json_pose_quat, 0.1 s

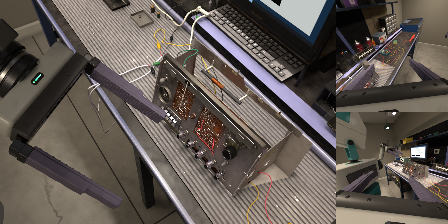R 351 -67 337, -41 91 -7, 89 38 -27, 128. L 245 408 377, 85 -16 -50, -18 -98 1, 128. Camera 328 219 748, -12 58 -81, 98 21 0
{"right": {"position": [0.351, -0.067, 0.337], "rotation": [0.619, -0.479, -0.552, -0.288], "gripper": 0.128}, "left": {"position": [0.245, 0.408, 0.377], "rotation": [0.049, 0.862, -0.075, 0.499], "gripper": 0.128}}

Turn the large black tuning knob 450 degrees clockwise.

{"right": {"position": [0.351, -0.067, 0.360], "rotation": [0.618, -0.478, -0.553, -0.289]}, "left": {"position": [0.245, 0.408, 0.400]}}
